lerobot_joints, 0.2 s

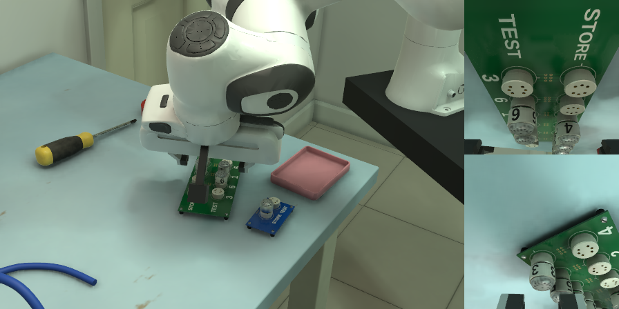R joints -52 45 62 128 -74 33 40, 607 -221 52, 25 10 -96, -38 92 0, 23. L joints 33 54 2 71 29 58 -105, 646 -117 49, -24 -37 -90, 84 -54 0, 80. Camera 980 660 595, -36 -77 -53, -92 40 4
{"right_j1.pos": -52.1, "right_j2.pos": 44.6, "right_j3.pos": 62.0, "right_j4.pos": 127.8, "right_j5.pos": -74.0, "right_j6.pos": 32.7, "right_j7.pos": 39.8, "right_grip.pos": 29, "left_j1.pos": 32.6, "left_j2.pos": 53.5, "left_j3.pos": 2.1, "left_j4.pos": 71.2, "left_j5.pos": 29.1, "left_j6.pos": 58.3, "left_j7.pos": -104.7, "left_grip.pos": 100}

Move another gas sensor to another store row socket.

{"right_j1.pos": -52.1, "right_j2.pos": 44.6, "right_j3.pos": 62.0, "right_j4.pos": 127.9, "right_j5.pos": -74.0, "right_j6.pos": 32.7, "right_j7.pos": 39.8, "right_grip.pos": 29, "left_j1.pos": 32.5, "left_j2.pos": 54.7, "left_j3.pos": 2.3, "left_j4.pos": 70.8, "left_j5.pos": 29.1, "left_j6.pos": 57.6, "left_j7.pos": -105.0, "left_grip.pos": 100}
